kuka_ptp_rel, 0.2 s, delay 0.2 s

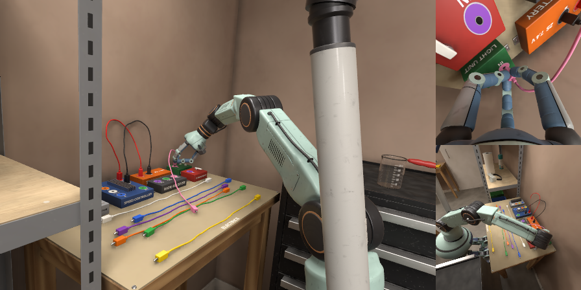R joints 37 44 50 48 66 -82, 648 -303 57, 54 32 -78, 67 39 63, 5, tips 0 -6 142, 12 5 146, -12 3 145. Torso joints 127. Base. Camera -112 595 356, 53 -83 -19, -83 -55 8

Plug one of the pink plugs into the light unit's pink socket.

GRIP(0.0)
